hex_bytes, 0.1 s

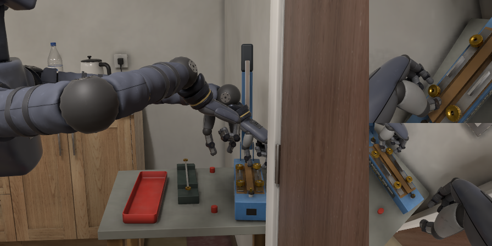R 83 323 1028, 0 100 1, 95 0 33, 15, tips 15 26 124, 15 68 125, 7 43 74, -10 41 66, -21 39 60. L 209 444 1257, -3 100 2, -90 -4 43, 16, tips 15 -25 124, 15 -69 125, 6 -43 74, -10 -40 66, -21 -40 60. Base. Camera 525, -1 24 97, 100 2 0

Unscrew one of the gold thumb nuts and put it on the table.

800800800800800800D8D800800800800800800800800800800800800800800800802809808800800800D7A7FF7E480880180C807800800800800800800800800800800800800
